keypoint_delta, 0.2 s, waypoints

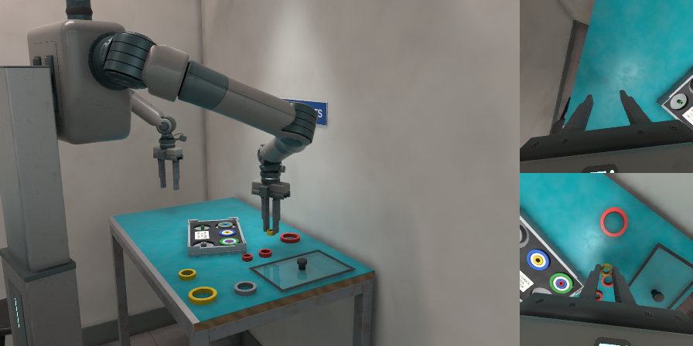R 34 536 1492, 1 100 0, 80 -1 -60, 28. L -388 483 1890, 0 100 0, 84 0 -55, 64. Camera 612, 0 22 98, 100 1 0

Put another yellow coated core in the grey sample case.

R438496543509501493491501507 L500501501
